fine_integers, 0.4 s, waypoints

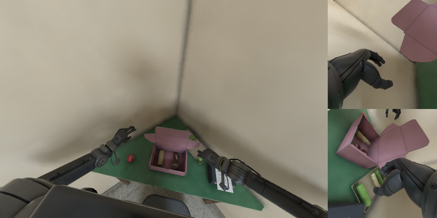R 383 -168 135, 37 -6 -93, 43 89 11, 38, tips 12 14 104, 20 64 105, 5 65 105, -8 34 55, -18 33 50. L 430 271 182, 74 -23 -64, -53 39 -75, 50, tips 13 -8 104, 20 -70 105, 6 -71 105, -8 -34 55, -18 -33 50. Base. Camera 129 15 770, 67 13 -73, 19 -98 0
38311,-16818,13455,6433,26842,383,3798,1233,1372,10450,2036,6399,10532,499,6462,10547,-827,3411,5495,-1789,3287,4986,43027,27102,18161,-12138,20853,-8361,5004,1282,-777,10434,2014,-7007,10540,555,-7076,10531,-849,-3377,5513,-1762,-3260,4974,0,0,0

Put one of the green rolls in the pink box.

43667,-21247,9646,10368,26589,-476,3812,1213,1354,10448,2034,6404,10530,495,6451,10545,-831,3418,5431,-1739,3292,4910,43035,27107,18154,-12146,20851,-8360,5025,1288,-786,10436,2010,-6979,10540,553,-7092,10534,-854,-3384,5510,-1743,-3265,4947,0,-3,0
